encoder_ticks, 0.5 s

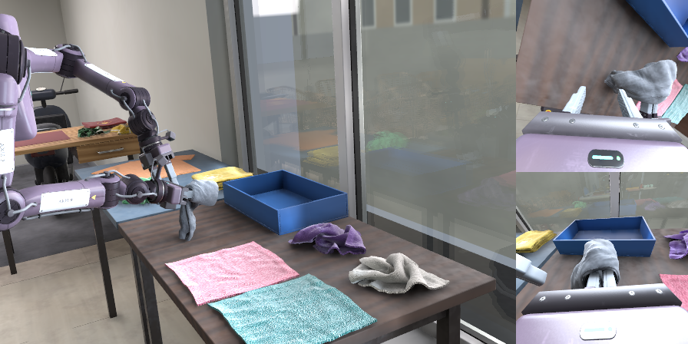R joints -13 -7 -28 92 19 -8 171, 535 8 125, 93 18 -31, 18 -98 -2, 4. L joints 87 45 -115 103 -44 -6 -15, 482 126 135, 17 -30 -94, 33 -88 34, 60. Torso joints 848. Base. Camera 46 -1353 544, 44 87 -25, 88 -47 -8
1898,1969,1725,3094,2263,1955,3999,4,3036,2563,744,3219,1549,1979,1877,60,848,0,0,2048

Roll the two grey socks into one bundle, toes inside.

1889,1961,1744,3052,2231,2081,3996,0,3138,2362,762,3033,1372,2138,1898,70,848,0,0,2048
